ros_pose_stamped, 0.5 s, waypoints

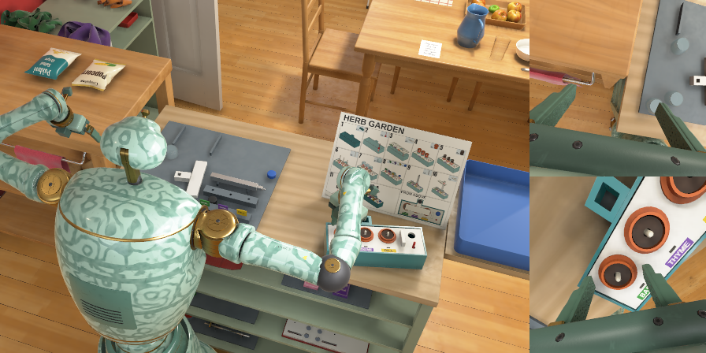R 369 -542 95, -1 0 -100, -50 -87 0, 66. L 362 332 227, 44 -1 -90, 0 -100 1, 110. Base. Camera -709 -620 1391, 67 21 -72, 31 -95 2
right_pose: {position: {x: 0.3687, y: -0.5422, z: 0.0946}, orientation: {x: 0.966, y: -0.258, z: -0.006, w: 0.000}}
right_gripper: {position: 0.0664}
left_pose: {position: {x: 0.3617, y: 0.3317, z: 0.2271}, orientation: {x: 0.975, y: 0.001, z: 0.224, w: 0.003}}
left_gripper: {position: 0.1100}
base: {forward: 0.0000, left: 0.0000, turn_left: 0.000}

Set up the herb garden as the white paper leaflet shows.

right_pose: {position: {x: 0.3751, y: -0.4979, z: 0.1346}, orientation: {x: 0.967, y: -0.254, z: -0.006, w: 0.000}}
left_pose: {position: {x: 0.3614, y: 0.3316, z: 0.2261}, orientation: {x: 0.974, y: 0.000, z: 0.227, w: 0.000}}
base: {forward: 0.0003, left: 0.0002, turn_left: 0.001}
